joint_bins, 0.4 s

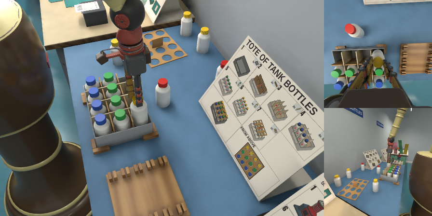R joints 33 16 52 88 -1 24 -32, 446 -276 170, 0 -1 -100, -1 -100 1, 32. Torso joints 377. Base. Camera 322 -855 777, 22 63 -75, 94 -34 0

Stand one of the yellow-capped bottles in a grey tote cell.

128 142 133 120 128 118 128 46 128 128 128 128
